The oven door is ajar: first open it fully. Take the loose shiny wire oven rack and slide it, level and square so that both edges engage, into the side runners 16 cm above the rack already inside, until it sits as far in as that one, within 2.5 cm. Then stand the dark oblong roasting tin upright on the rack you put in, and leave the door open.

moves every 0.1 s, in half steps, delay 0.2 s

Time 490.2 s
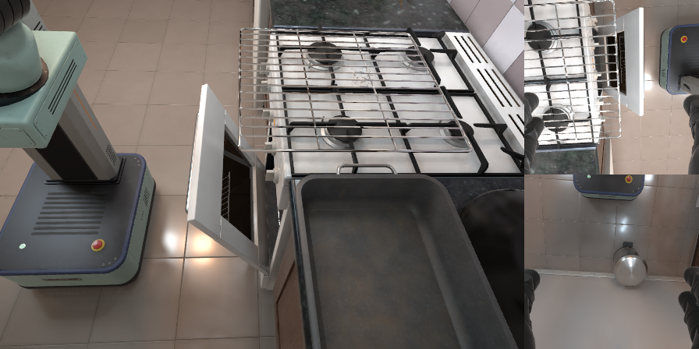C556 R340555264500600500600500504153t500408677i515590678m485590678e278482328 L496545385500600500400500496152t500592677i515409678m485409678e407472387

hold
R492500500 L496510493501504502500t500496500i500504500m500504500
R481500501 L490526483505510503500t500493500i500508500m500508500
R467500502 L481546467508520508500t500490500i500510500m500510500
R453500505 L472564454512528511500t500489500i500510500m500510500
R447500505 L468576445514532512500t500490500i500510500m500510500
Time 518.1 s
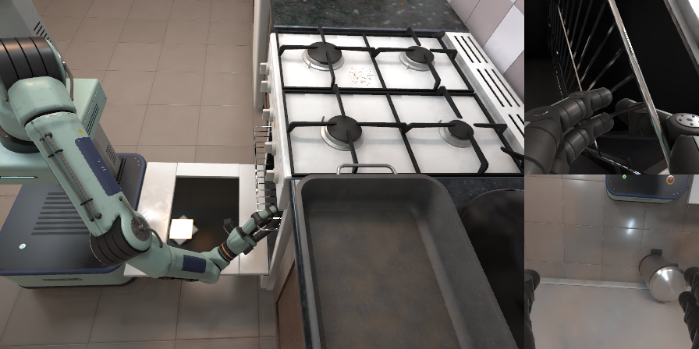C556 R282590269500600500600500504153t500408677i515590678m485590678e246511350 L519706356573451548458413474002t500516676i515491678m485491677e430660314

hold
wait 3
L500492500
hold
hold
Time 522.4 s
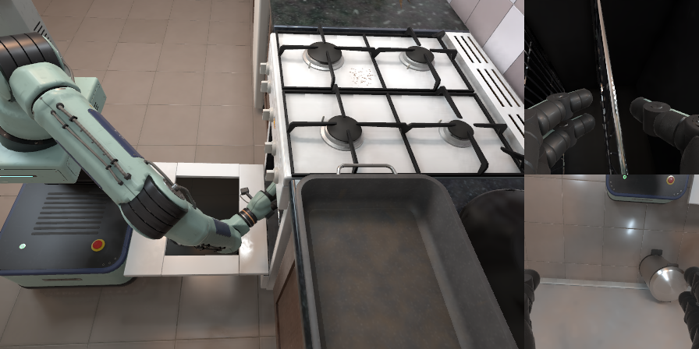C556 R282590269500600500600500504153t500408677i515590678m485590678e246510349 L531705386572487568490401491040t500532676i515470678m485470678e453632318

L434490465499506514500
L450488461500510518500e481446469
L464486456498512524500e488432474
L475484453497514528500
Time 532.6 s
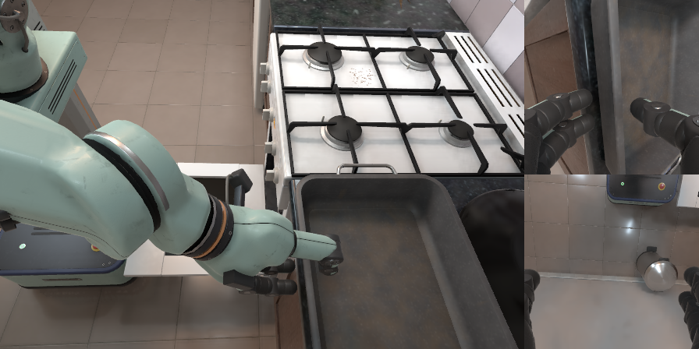C556 R282555269500600500600500504153t500408677i515590678m485590678e246475349 L519604281564577503577436503040t500532676i515470678m485469678e391522294

hold
hold
hold
Lt500497500i500503500m500503500
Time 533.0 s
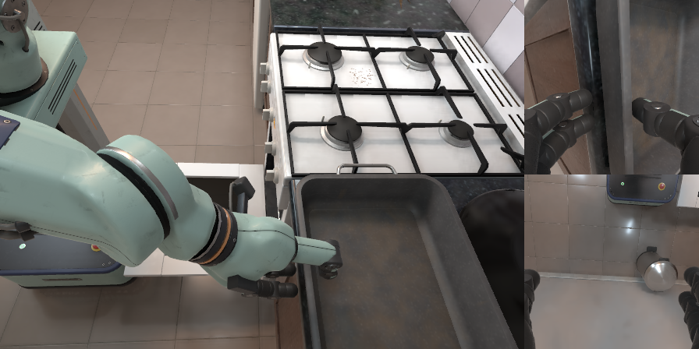C556 R282555269500600500600500504153t500408677i515590678m485590678e246475349 L519607281564577503577436503040t500532676i515470678m485469678e392523294

Lt500495500i500505500m500505500
hold
Lt500495500i500505500m500505500
Lt500496500i500505500m500505500
Lt500496500i500505500m500505500
Lt500496500i500505500m500505500
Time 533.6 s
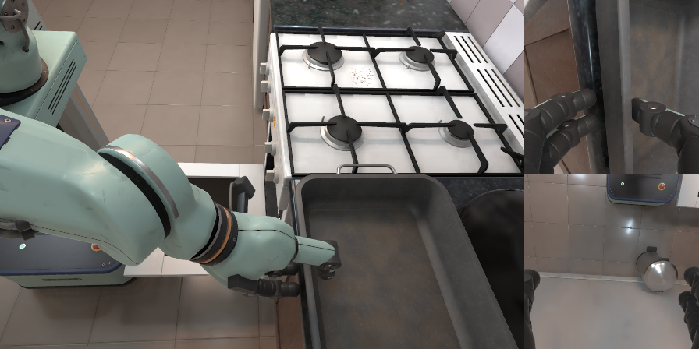C556 R282555269500600500600500504153t500408677i515590678m485590678e246475349 L519607281564577503577436503030t500527676i515474678m485474678e392523294

Lt500496500i500505500m500505500
Lt500496500i500505500m500505500
Lt500496500i500505500m500505500
Lt500501500i500505500m500505500
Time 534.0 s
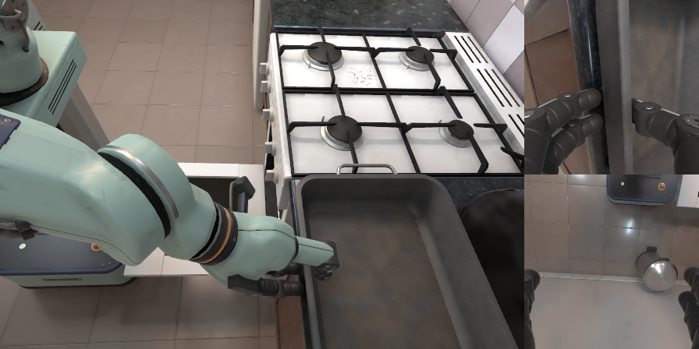C556 R282555269500600500600500504153t500408677i515590678m485590678e246475349 L519607281564577503577436503020t500522676i515480678m485480678e392523294

Lt500501500i500505500m500505500
Li500505500m500505500
Li500505500m500505500
Li500505500m500505500
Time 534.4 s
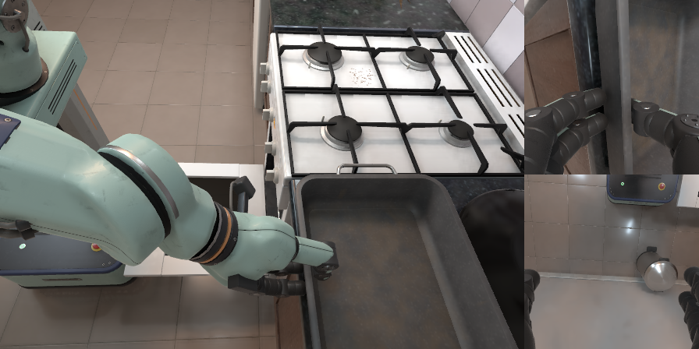C556 R282555269500600500600500504153t500408677i515590678m485590678e246475349 L519607281564577503577436503013t500521677i515486678m485486678e392523294

Li500505500m500505500
Lt500492498i500505498m500505498
L500500500t500481492i500513493m500513493
Lt500471486i500520489m500520489
Lt500472486i500520489m500520489
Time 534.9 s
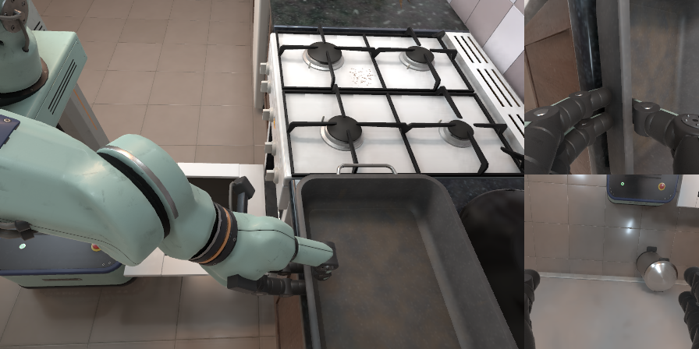C556 R282555269500600500600500504153t500408677i515590678m485590678e246475349 L519607281564577503577436503007t500521676i515491678m485491678e392523294

L498496500i500521490m500520490
L496488499499500496500i500521489
L496478499500500492500m500521489
L494464500
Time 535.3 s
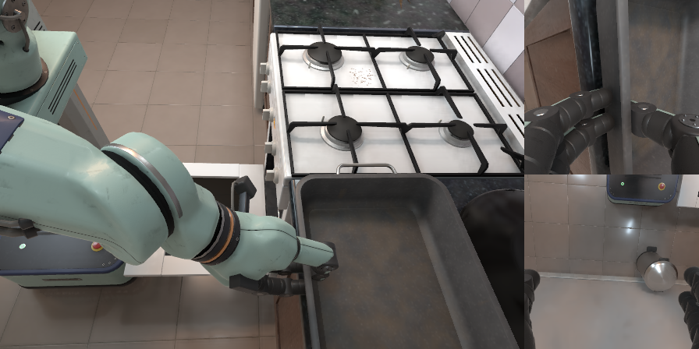C556 R282555269500600500600500504153t500408677i515590678m485590678e246475349 L519607281563578503578437503002t500517675i515492677m485492677e393523294

L494456500500500490500
L490452500499500485500
L492458498
L492466498
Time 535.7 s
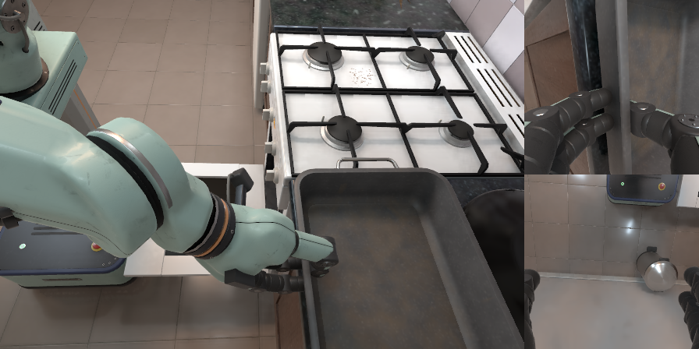C556 R282555269500600500600500504153t500408677i515590678m485590678e246475349 L518602281563577503577437503002t500516675i515492677m485492677e391521295

L496478499
L498488500500500492500
L498494500
L498496500500500490500
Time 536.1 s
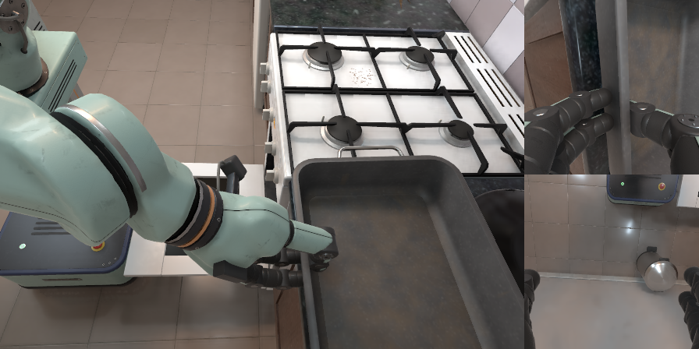C556 R282555269500600500600500504153t500408677i515590678m485590678e246475349 L517596281566575502575434503002t500516675i515492677m485492677e387519295

hold
hold
L498494501500500492500
L498494501
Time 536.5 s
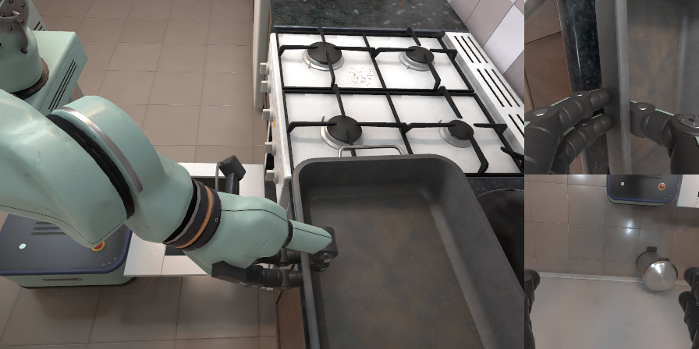C556 R282555269500600500600500504153t500408677i515590678m485590678e246475349 L517596281567574502574433503002t500516675i515492677m485492677e386520295

L485494502500496492500
L464492505501492494500
L436492509501486494500
L408490512499478496500e415520493
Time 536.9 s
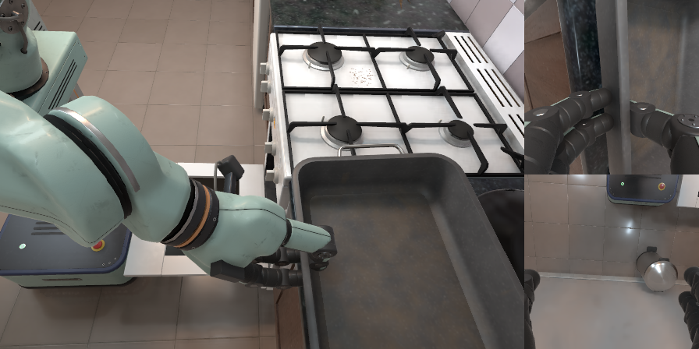C556 R282555269500600500600500504153t500408677i515590678m485590678e246475349 L516596281567574503574433504002t500516675i515492677m485492677e385520295

L391490516499474496500e400524498
L386488519499474496500e395534499
L386490521501474496500e397544499
L384492519500472498500e402542507
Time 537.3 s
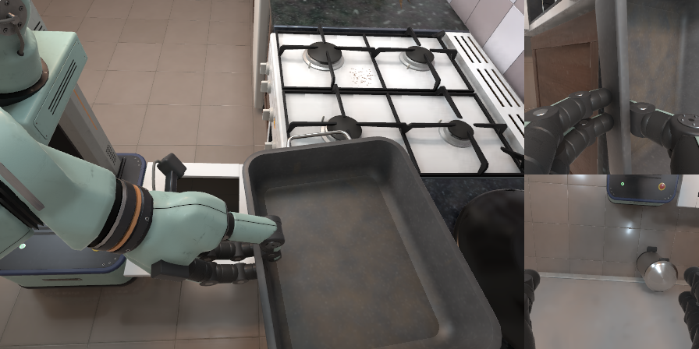C556 R282555269500600500600500504153t500408677i515590678m485590678e246475349 L499595283565575511574434514002t500516675i515492677m485492677e370522294

L386494521502472499500e411540511
L388494522503474497500e414538516
L393500523503476497500t500476488i500523488m500522488e419536519
L399510524503478497500e429536520
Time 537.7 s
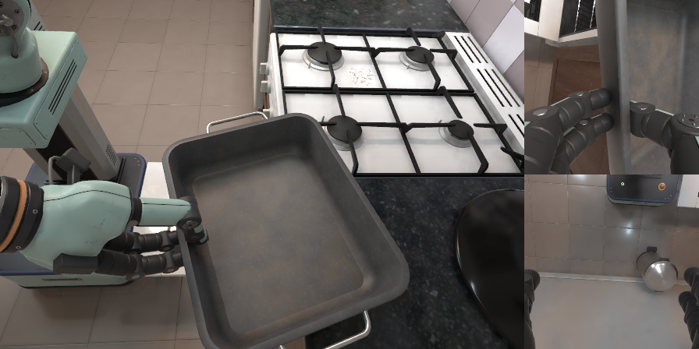C556 R282555269500600500600500504153t500408677i515590678m485590678e246475349 L476594287560577522572436528002t500516675i515492677m485492677e350527297

L406524528503482497500e433540521
L414536530503486497500e437540521
L421546534503488497500e441544521
L427556536505490497500e446546520
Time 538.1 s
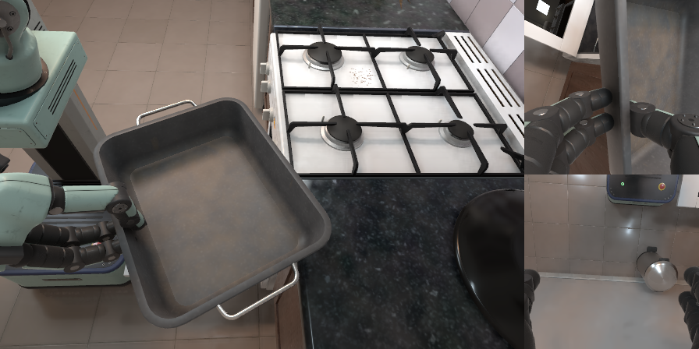C556 R282555269500600500600500504153t500408677i515590678m485590678e246475349 L455597292555578530567437539002t500516675i515492677m485492677e334531302

L435568537e450546520
L443578537e454550520
L449584541e456554518
L453590542e458560519
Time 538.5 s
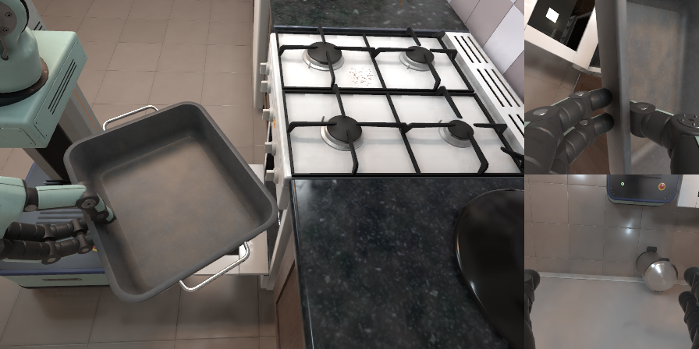C556 R282555269500600500600500504153t500408677i515590678m485590678e246475349 L440609299552579534565438544002t500516675i515492677m485492677e323537307

L456590543e465558518
L460590546e469556517
L468584548e476552513
L479580552501498496500e486552505
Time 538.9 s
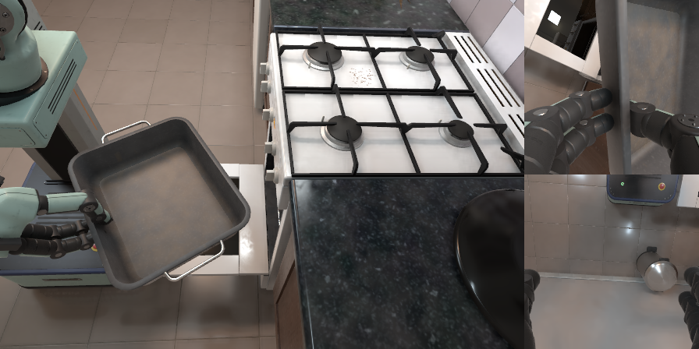C556 R282555269500600500600500504153t500408677i515590678m485590678e246475349 L431629307552578534565438543002t500516675i515492677m485492677e314546310

L492574556501496496500e500550494
Re500506500 L502570560503494495500e511548482
Re500512502 L515564565503492495500e523548473
L526558568503490497500e537546466
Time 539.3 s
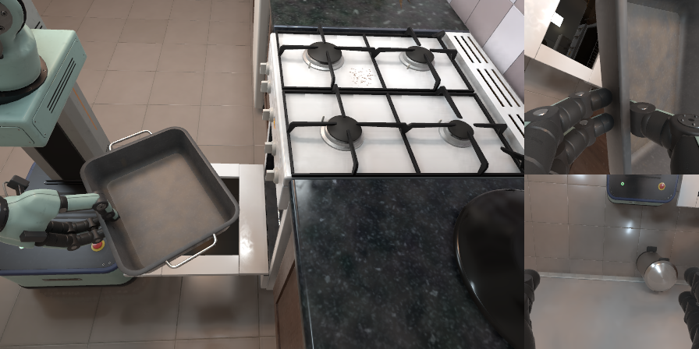C556 R282555269500600500600500504153t500408677i515590678m485590678e246473349 L426646318551579534565438545002t500516675i515492677m485492677e312554311

Re500500500 L538548573503488497500e553548451
Re500500500 L549546578503486495500e569554445
Re502500500 L556542580503484495500e582562444
L558538580503484495500e587564447
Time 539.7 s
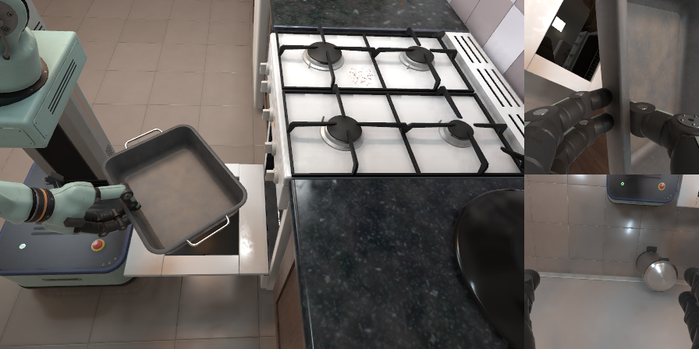C556 R282555269500600500600500504153t500408677i515590678m485590678e246475349 L431660332549579538562439549002t500516675i515492677m485492677e321560302

Re502500500 L554532573503488495500e578572460
Re502498500 L545524561503492495500e560570476
Re502496500 L529512540503496495500e536552488
Re501498502 L512504519e513528497
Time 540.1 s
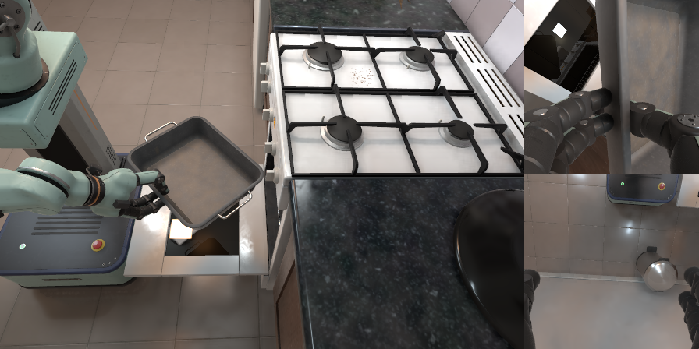C556 R282555269500600500600500504153t500408677i515590678m485590678e246475350 L443669348544579543556439556002t500516675i515492677m485492677e340570291

Le498512501
Re500500498 L498494501506500493500e493506502
Le495506503
Re500500498 L500494502507500496500e495508503
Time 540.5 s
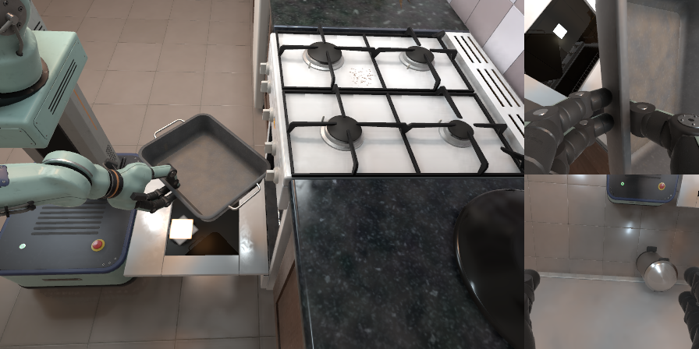C556 R282555269500600500600500504153t500408677i515590678m485590678e247475350 L447672353543579543555439557002t500516675i515492677m485492677e346576289

Le496508501
Le498508501
Re498500500 L497496503e495506503
Re498500500 L497496503507500496500e495506503
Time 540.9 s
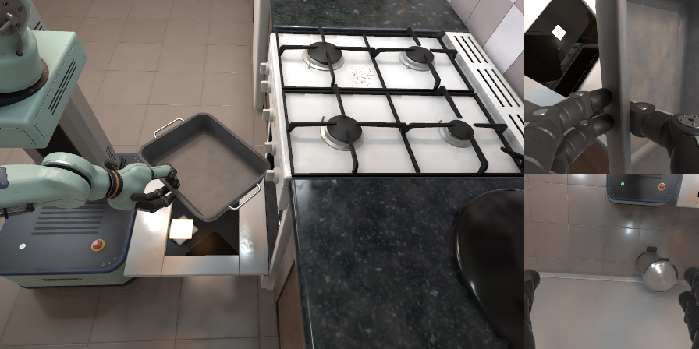C556 R282555269500600500600500504153t500408677i515590678m485590678e247475350 L447671353543579544555439557002t500516675i515492677m485492677e345576289

Re498500500 L500496506e498510501
Re498500500 L512504517505498495500e513526497
Re499500498 L525514533505496495500e531548493
Re498500500 L541522551e558560490
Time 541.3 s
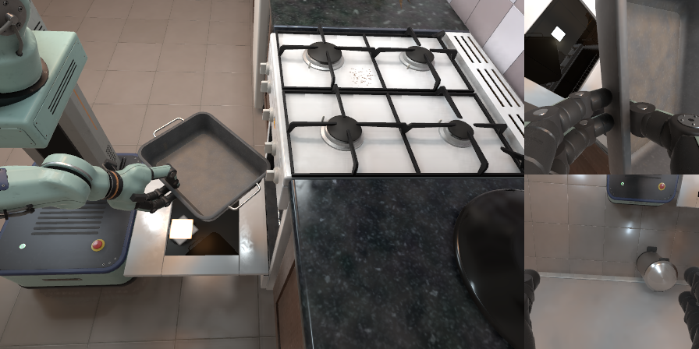C556 R282555269500600500600500504153t500408677i515590678m485590678e246475350 L447671353543579545555438556002t500516675i515492677m485492677e346576289

L553526562505500495500e576566492
Re500500500 L558526566503506495500e577576496
L557524561503514495500e570576507
Re500492498 L556518555506520493500e560576515
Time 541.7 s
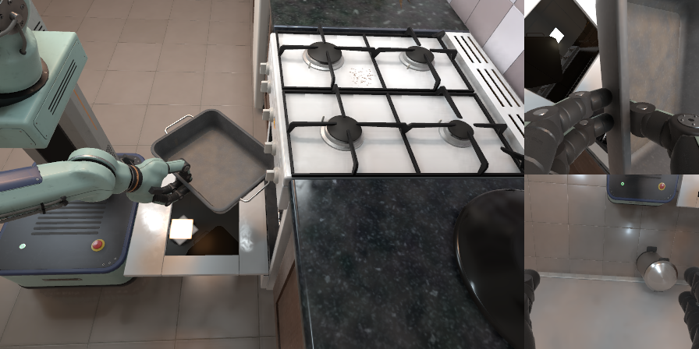C556 R282555269500600500600500504153t500408677i515590678m485590678e246475350 L455677362542579546554438557002t500516675i515492677m485492677e358587286

L553518550506524493500e552580523
Re498494500 L553512544506530493500e546580530
L550512541505536495500e547582536
L551508537506540493500e552578540
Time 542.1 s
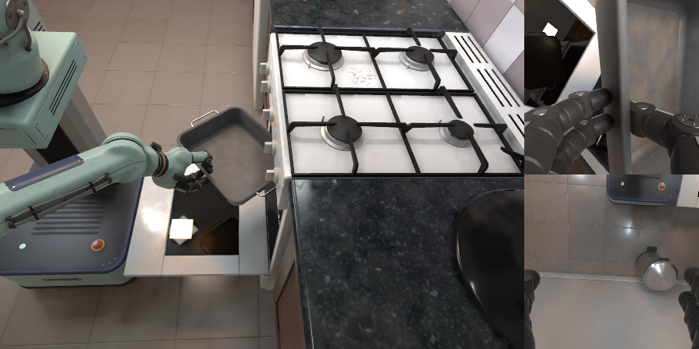C556 R282555269500600500600500504153t500408677i515590678m485590678e246475350 L467682374547579540561438550002t500516675i515492677m485492677e373602288

Re500498500 L551510537504540493500e564572543
L553508536504540493500e577560546
L555508536504540493500e591550547
L556508532504538493500e601536548
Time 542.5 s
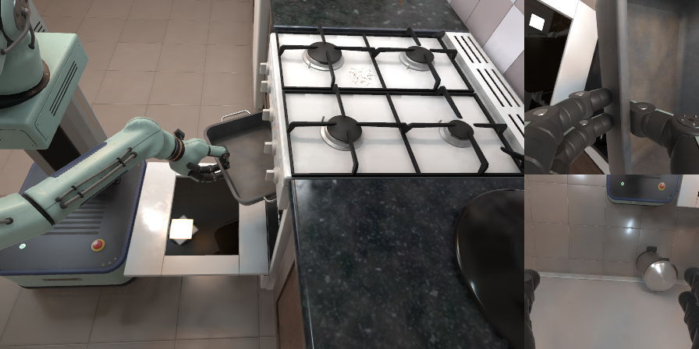C556 R282555269500600500600500504153t500408677i515590678m485590678e246476350 L478686382555579526572439532002t500516675i515492677m485492677e387616293

L561504529502534492500e609516550
L570504526502528492500e612496546
L580504520502520492500e611480544
L590504510502512490500e606458537
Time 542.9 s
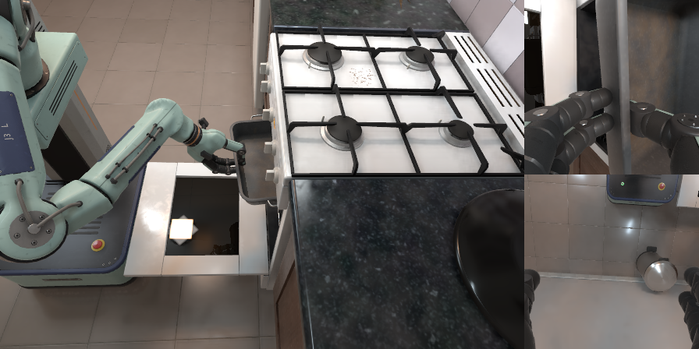C556 R282555269500600500600500504153t500408677i515590678m485590678e246475350 L490689389560579511579439511002t500516675i515492677m485492677e411622302

L597502508502506490500
L596500503
L588502501
L568504498
